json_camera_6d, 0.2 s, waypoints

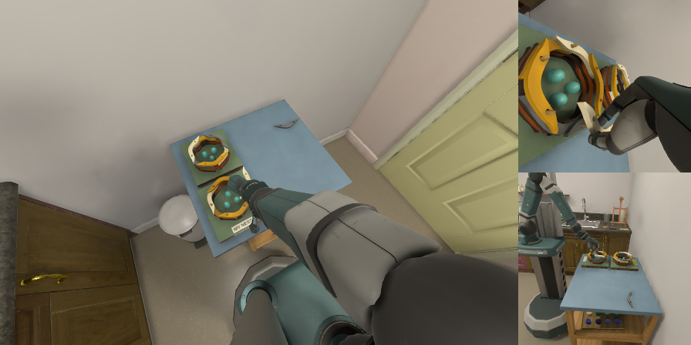R -44 46 673, 22 4 97, -88 -43 22, 4, tips 15 32 124, 16 58 125, 6 44 70. Base. Head 62 63. Camera 740, 0 -45 -89
{"arm": {"position": [-0.044, 0.046, 0.673], "rotation": [-0.427, 0.903, 0.056, -0.877, -0.428, 0.220], "gripper": 0.004, "thumb": [0.015, 0.032, 0.124], "index": [0.016, 0.058, 0.125], "middle": [0.006, 0.044, 0.070]}, "base": [0.000, 0.000, 0.000], "head": [1.083, 1.100]}

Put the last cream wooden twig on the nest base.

{"arm": {"position": [-0.042, 0.081, 0.659], "rotation": [-0.381, 0.922, 0.066, -0.902, -0.386, 0.192], "gripper": 0.000, "thumb": [0.015, 0.035, 0.124], "index": [0.016, 0.055, 0.125], "middle": [0.006, 0.044, 0.070]}, "base": [0.000, 0.000, 0.000], "head": [1.083, 1.099]}
